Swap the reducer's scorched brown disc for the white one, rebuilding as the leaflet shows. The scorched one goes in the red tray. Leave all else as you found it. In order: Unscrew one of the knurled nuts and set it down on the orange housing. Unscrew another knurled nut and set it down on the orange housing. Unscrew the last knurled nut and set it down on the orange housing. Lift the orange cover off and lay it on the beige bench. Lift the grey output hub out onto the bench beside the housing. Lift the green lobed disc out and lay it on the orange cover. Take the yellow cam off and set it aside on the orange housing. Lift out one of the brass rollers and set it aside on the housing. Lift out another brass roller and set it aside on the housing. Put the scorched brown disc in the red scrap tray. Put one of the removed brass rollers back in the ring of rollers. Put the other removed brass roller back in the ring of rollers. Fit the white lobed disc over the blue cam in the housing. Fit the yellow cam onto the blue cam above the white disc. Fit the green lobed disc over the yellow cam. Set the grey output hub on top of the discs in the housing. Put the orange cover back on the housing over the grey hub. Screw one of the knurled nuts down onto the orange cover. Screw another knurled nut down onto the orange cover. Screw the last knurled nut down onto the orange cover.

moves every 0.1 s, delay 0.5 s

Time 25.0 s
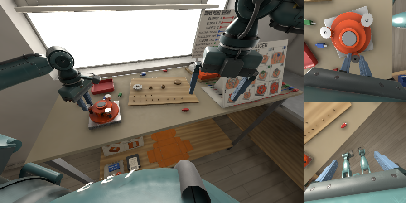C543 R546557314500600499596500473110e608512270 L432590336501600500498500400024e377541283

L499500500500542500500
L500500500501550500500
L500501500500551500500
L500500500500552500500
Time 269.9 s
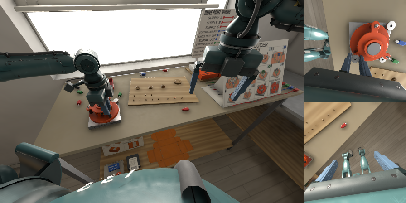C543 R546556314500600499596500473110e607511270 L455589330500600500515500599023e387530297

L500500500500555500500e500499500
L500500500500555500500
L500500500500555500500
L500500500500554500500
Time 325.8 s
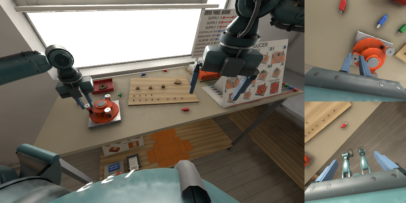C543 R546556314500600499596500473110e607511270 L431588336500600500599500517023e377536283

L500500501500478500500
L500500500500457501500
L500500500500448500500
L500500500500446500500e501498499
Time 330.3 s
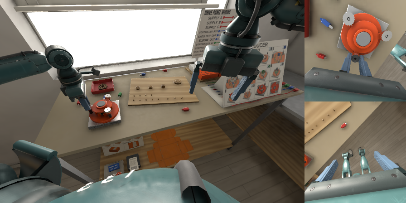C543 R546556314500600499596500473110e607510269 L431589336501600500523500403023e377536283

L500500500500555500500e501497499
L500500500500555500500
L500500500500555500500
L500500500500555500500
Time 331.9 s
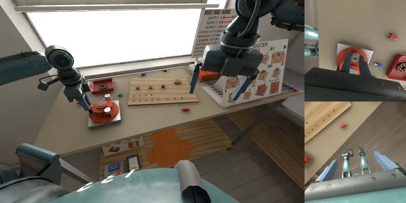C543 R546556314500600499596500473110e607510269 L432589336500600501492499600023e377537282

L499500501500555500500
L499500501500555500500
Re500501500 L499500501500555499500e500497499
L499500501500555499500
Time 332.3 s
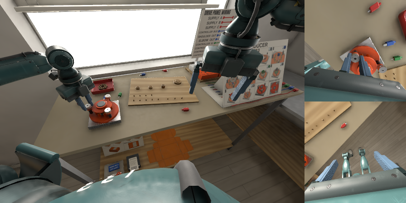C543 R546556314500600499596500473110e607510270 L432589336501600500568499574023e377537283

L499500501501550500510
L500500501501530500509
L500500500500506500500
L500500500500478500500
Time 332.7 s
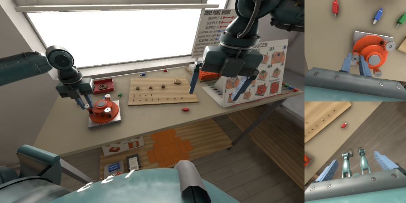C543 R546556314500600499596500473110e607510269 L432589336501600500600499499023e377537282

L500500500500457500500
L500500500500447500500
L500500500500445500500
L500500500500446500500
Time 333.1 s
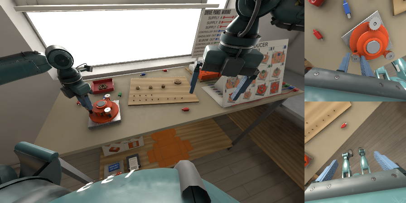C543 R546556314500600499596500473110e607510269 L431589336500600500584500446032e377537282

L500500500500446500500e501497499
L500500500500446500500
L501499500500446500500
L500500500500446500500
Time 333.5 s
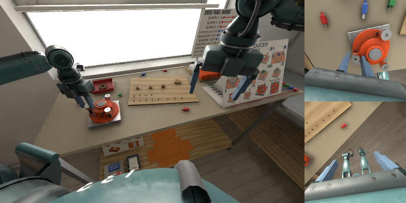C543 R546556314500600499596500473110e607510269 L431589336501600500600499506032e377537282

L500500500500445500500
L500500500500445500500
L500500500499446500500
L500500500499446500500
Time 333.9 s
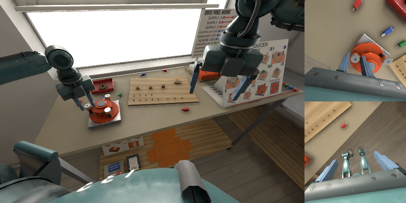C543 R546556314500600499596500473110e607510269 L431589336501600501564499577032e377537282

L500500500500446500500e501497499
L500500500500445500500
L500500500500445500500
L500501500500446500500
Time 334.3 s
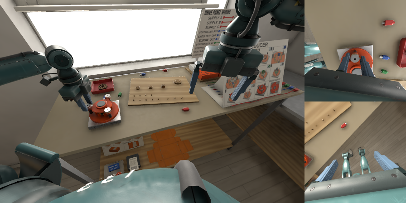C543 R546556314500600499596500473110e607510269 L431589336501600501488499599032e377537282

L500500500500446500500
L500500500499446500500
L500500500499446500500
L500500500500446500500
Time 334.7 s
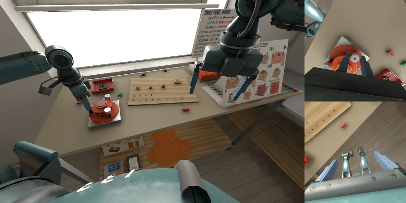C543 R546556314500600499596500473110e607510269 L431589336501600501419500558032e377537282

L500500500500446500500e500498498
L500500500500446500500
L500499500500446500500
L500500500500446500500
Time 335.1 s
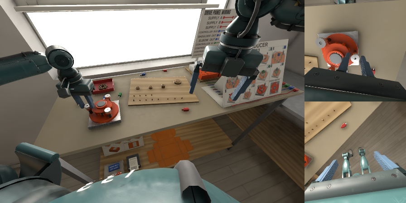C543 R546556314500600499596500473110e607510269 L431589336500600500402500481032e377537283

L500500500500446500500
L500500500500445500500
L500500500500449500488
L500500500500468500500e501497500
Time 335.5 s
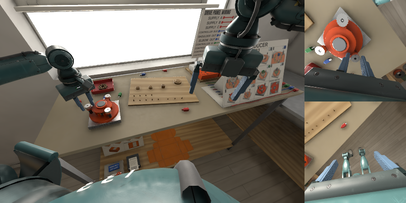C543 R546556314500600499596500473110e607510269 L431589336501600500446501416032e377537282

L500500500500487500500
hold
hold
L500500501500500500496
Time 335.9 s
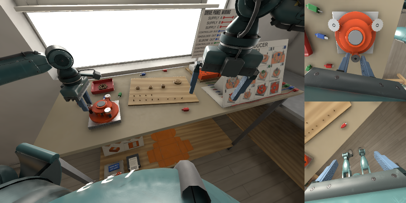C543 R546556314500600499596500473110e607510269 L431589336501600500524500403032e377537282

hold
L500500501500504500500
L500500501500523500500
L500500501500543500500
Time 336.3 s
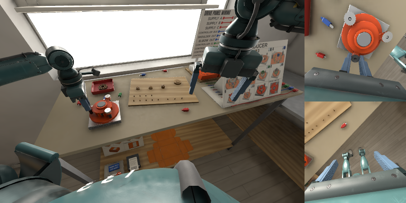C543 R546557314500600499596500473110e607511270 L431589336501600500544500410023e377537282

L500500501500553500500
L500500501500555500500
L500500501500556500500
L500500501500556500500
L500500500500555500500
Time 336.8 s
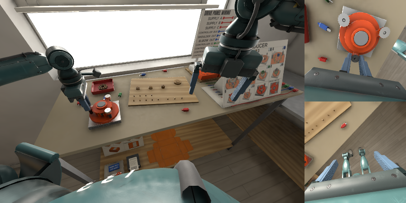C543 R546557314500600499596500473110e607511270 L431589336501600500513500401023e377537282

L500500500500556500500e500498498
L500500500500556500500
L500500501500554499500
L499500500500555499500
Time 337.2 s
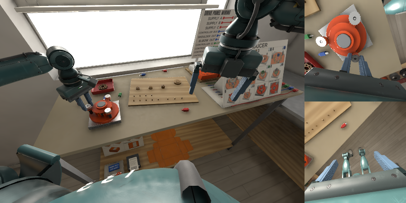C543 R546557314500600499596500473110e607511270 L432589336500600500436500423023e377537283

L499500500501555500500
L499500500501554500500
L499500500500554500500
Re500500499 L499500500500555500500e500497500
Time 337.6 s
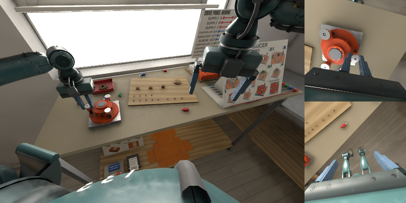C543 R546556314500600499596500473110e607511270 L432589336500600500400500495023e378537283

L499500501500555500500
L499500501500554500500
L499500501500555500500
L499500501500555500500
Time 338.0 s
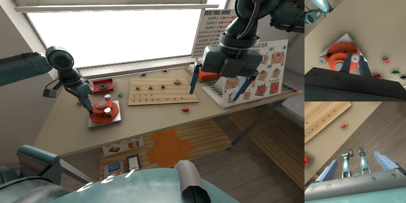C543 R546556314500600499596500473110e607511270 L432589336501600501428500570023e377538282

L499500501500554500500
L499500501501554500500
L499500501501555500500
L499500501500555500500
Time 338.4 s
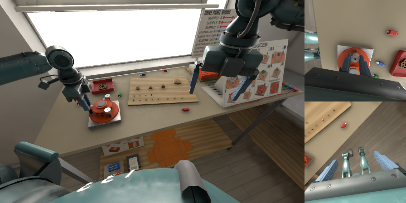C543 R546556314500600499596500473110e607510269 L432589336501600500503500600023e377537283

L499500501500554500500e500498499
L499500501501555500500
L499500501501555499500
L499500501500554499500
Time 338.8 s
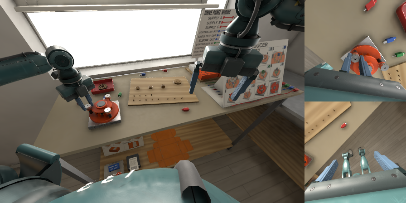C543 R546556314500600499596500473110e607510269 L432589336501600500575499566023e377537282

L499500501500551500510
L500500501500531500509
L500500500500506500500
L500500500500478500500
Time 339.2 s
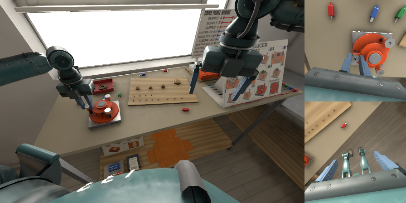C543 R546556314500600499596500473110e607510269 L431589336501600500599499490023e377537282

L500500500500456500500
Re499500500 L500500500500447500500e500497499
L500500500500446500500
L500499500500446500500
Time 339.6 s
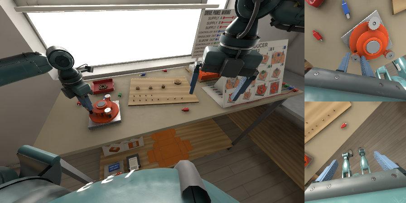C543 R546556314500600499596500473110e607510269 L431589336501600500585499447032e377537283

L500501499500446500500
L500501500500445500500
L500500500500445500500
L500500500499446500500
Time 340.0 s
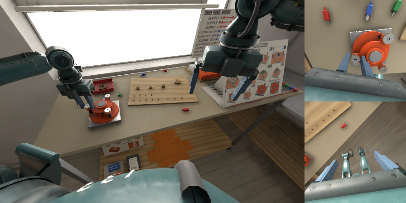C543 R546556314500600499596500473110e607510269 L431589336501600501599499516032e377537282

L500500500499446500500
L500500500500446501500e502497501
L500500500500446501500
L500499500500446500500
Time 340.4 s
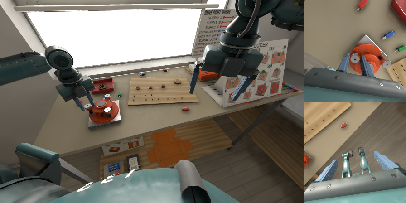C543 R546556314500600499596500473110e607510269 L431589336501600501555499583032e377537282

L500500500500446500500
L500500500500445500500
L500500500500446500500
L500500500500446500500e501498500
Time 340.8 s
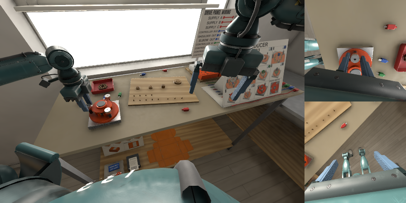C543 R546556314500600499596500473110e607510269 L431589336500600501478499597032e377537282

Re501503501 L500500500500445500500
L500500500500445500500
L500500500500446500500
L500500500500446500500
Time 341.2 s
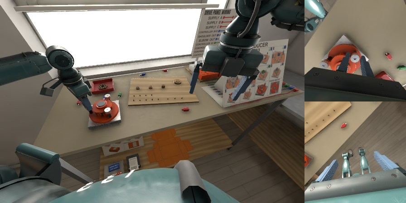C543 R546556314500600499596500473110e607510269 L431589336500600501414500550032e377537282

L500500500500446500500
L500500500500446500500
L500500500500446500500e501497499
L500500500500445500500
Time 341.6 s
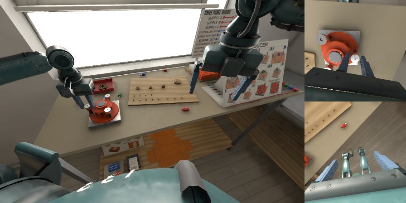C543 R546556314500600499596500473110e607511270 L431589336500600500404500471032e377537283

L500500500500446500500
L500501500500446500500
L500500500500449500488
L500500500500467500500
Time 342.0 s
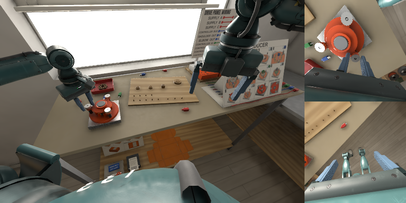C543 R546556314500600499596500473110e607511270 L431589336500600500455500411032e378536283

L500500500500487500500
hold
hold
L500500501501523500496
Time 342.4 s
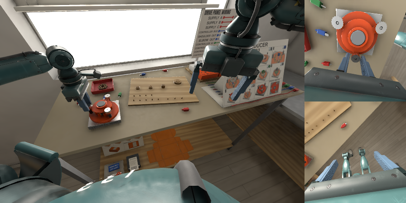C543 R546556314500600499596500473110e607511270 L431589336501600500533500406027e377537283

L500500501501546500500
L500500501500554500500e501497500
L500500501500554500500
L500500501500555500500
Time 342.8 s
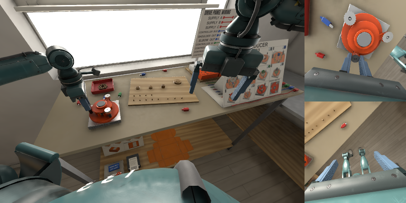C543 R546556314500600499596500473110e607511270 L431589336501600500544499410023e377537283

L500500500500555500500
L500500500500555499500
L500500500500555499500
L500500500500554500500
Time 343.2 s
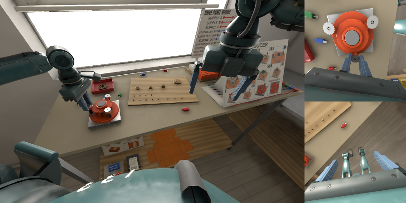C543 R546556314500600499596500473110e607511270 L431589336500600500472500404023e378536283

L499500500501555500500
L499500500501555500500e501497498
L499500500500555500500
L499500500500555500500
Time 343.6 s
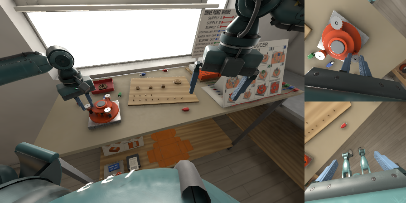C543 R546556314500600499596500473110e607511270 L431589336500600500410500456023e377537283

L499500500500554500500
L499500500500554500500
L499500500500555500500
L499500500500555500500
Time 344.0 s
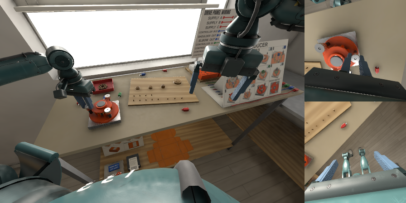C543 R546556314500600499596500473110e607511270 L431589336500600501407500536023e377536282

L499500501500555500500
L499500501500555500500
L499500501500554500500
L499500501500554500500e500498498
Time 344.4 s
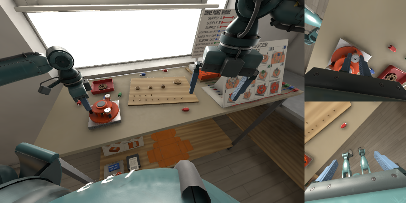C543 R546556314500600499596500473110e607511270 L432589336501600501463500593023e377537282

L499500501500555500500
L499500501501555500500
L499500501501555500500
L499500501500555500500
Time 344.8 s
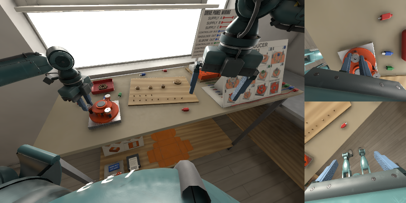C543 R546556314500600499596500473110e607511270 L432589336501600500543499590023e377538283

L499500501500554500500
L499500501500554499500e500498499
L499500501500551499510
L500500501501531500509
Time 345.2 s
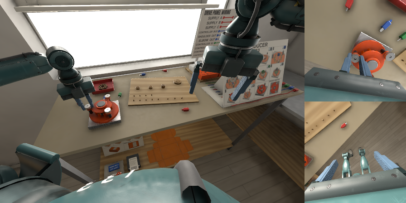C543 R546556314500600499596500473110e607511270 L432589336501600500595499530023e377537282

L500500500500506500500
L500500500500479500500
L500500500500459500500
L500500500500451500500
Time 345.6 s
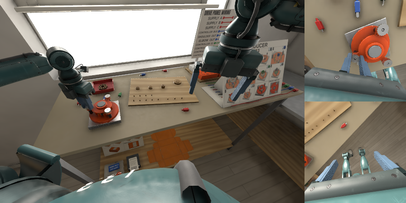C543 R546557314500600499596500473110e607511270 L431590336501600500588499453029e377537282

L500500500500450500500
L500500500500449500500
L500500499500449500500
Re500500499 L500500500500449500500e500497500
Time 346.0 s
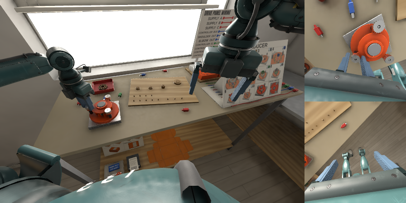C543 R546557314500600499596500473110e607511270 L431590336501600500597499474032e377538282

L500500500500449500500
L500499500500449500500
L500500500499449500500
L500500500499450500500
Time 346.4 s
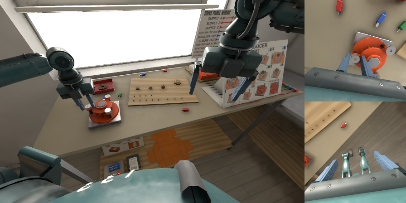C543 R546557314500600499596500473110e607511270 L431590336501600501588499548032e377538282

L500500500500450500500
L500500500500449500500
L500500500500449500500
Re499500500 L500500500500449500500e500497500
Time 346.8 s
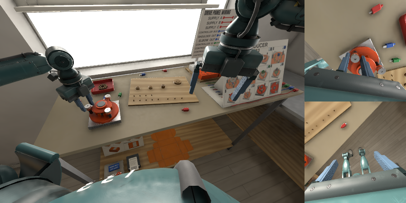C543 R546556314500600499596500473110e607511269 L431589336501600501530499595032e377537282

L500500500500449500500
L500499500500449500500
L500501499499449500500
L500501500499449500500
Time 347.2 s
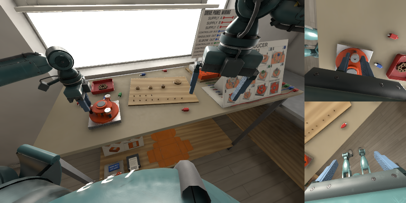C543 R546556314500600499596500473110e607511270 L431589336501600501456500590032e377538282

L500500500500450500500
L500500500500449500500
L500500500500449500500
L500500500500449500500e501497499
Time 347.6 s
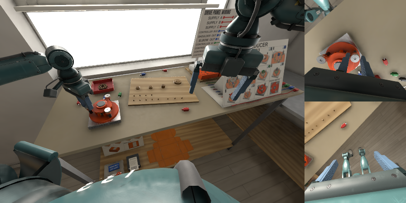C543 R546556314500600499596500473110e607510269 L431589336500600501406500534032e377537282

L500500500500453500488
L500499500500470500500
L500500500500491500500
L500500500500520500500
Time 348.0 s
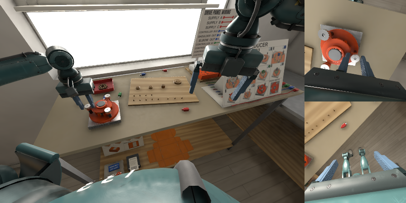C543 R546556314500600499596500473110e607510269 L431589336500600500409500459032e377537282

L500500500500543500500
L500500500500552500493
L500500500500554500504
L500500500500554500500
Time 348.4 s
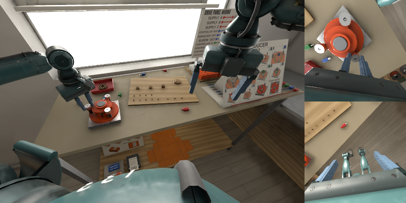C543 R546556314500600499596500473110e607510269 L431589336500600500436501423025e377536282

L499500500500554500500
L499500500500554500500
L499500500500554500500e500498498
L499500500500554500500
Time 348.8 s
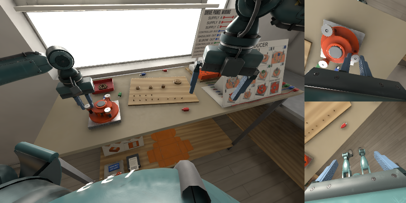C543 R546556314500600499596500473110e607510269 L431589336500600500401500484024e377537283

L499500500500555500500
L499500500500554500500
L499500500500554500500
L499500500500554500500
